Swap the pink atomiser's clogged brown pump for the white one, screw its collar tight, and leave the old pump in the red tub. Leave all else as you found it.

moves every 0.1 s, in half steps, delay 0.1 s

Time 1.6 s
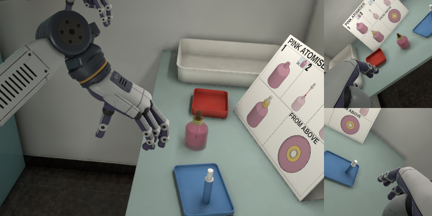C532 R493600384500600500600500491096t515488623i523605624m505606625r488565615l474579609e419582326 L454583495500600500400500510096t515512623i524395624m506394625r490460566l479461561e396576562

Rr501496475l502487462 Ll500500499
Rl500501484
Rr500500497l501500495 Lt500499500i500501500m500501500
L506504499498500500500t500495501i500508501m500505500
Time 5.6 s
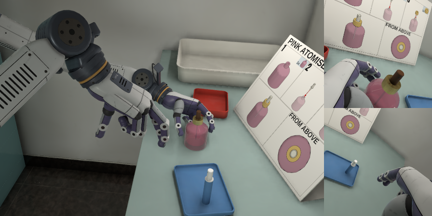C532 R493600384500600500600500491096t515488623i524605624m506606625r490540566l478539560e419582327 L535649456526547415404500471079t515500624i524406625m506406625r490460567l479461560e420621515

hold
Lt500494500i500506500m500505500
hold
Lt500494500i500506500m500505500
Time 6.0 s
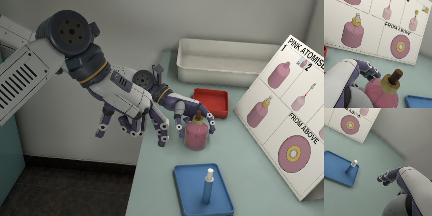C532 R493600384500600500600500491096t515488623i524605624m506606625r490540566l478539560e419582327 L535649456526547416404500471075t515498624i524409625m506408625r490460566l479461560e421621514

Lt500499500i500501500m500501500
Lt500489500i500506500m500505499r500500499l500500499
Lt500498500i500501500m500503500r500500501
R500500502500502500500t500505501i500493501m500494500 Lt500490500i500506500m500505500r500500499
R503504509500508500500t500512501i500485501m500488500 Lt501481498i499510500m500509499r500500497l501500497
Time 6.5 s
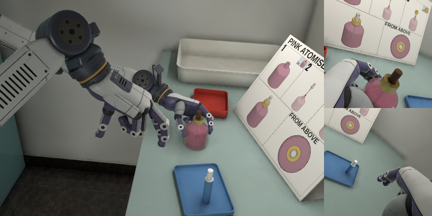C532 R493600384500600500600500491096t515488623i524605624m506606625r490540566l478539560e419582327 L535649456526547416404500471062t515491624i524414625m506413625r490460566l478461559e421621514

R505508519500516500500t500512501i500486501m500488500 Lt502469495i499516499m500514498
R509512530500526500500t500513500i500489500m500488500 Lt503458489i498522497m500520495r500500497
R511516539500534500500t500512500i500489500m500488500 Lr500500497l501499498
R513518543500538500500t500513500i500489500m500488500e531488554 L500488502i498524496m500522495l501499498
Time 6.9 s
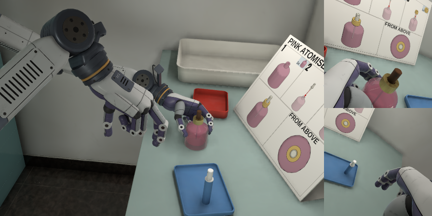C532 R494601388500600500598500480076t515501624i524590626m506593625r490540566l478539560e422583330 L535649456526547416404500471058t515489624i524416625m506415625r490460563l479461557e421621514

R513518543500540500500t500512500i500491500m500488500e531480556 L500474500t503464491i499521497m499520496r500500497l500499498
R513516543498538500500t500511499i500497499m500496499r500500499l500500499e529472556 L497456495t503471494i499517498m500516497r500500497l500500498
R511518543498538500500t500502500i500497500m500496500r500501500l501500500e528470560 L490450488500502500500t503479497i499513499m500512498l500500498
R511516543500538500500t500507499i500494499m500495499l501500500e526468561 L476454473500506500500t503485498i499510499m500509499r500499497l500499498
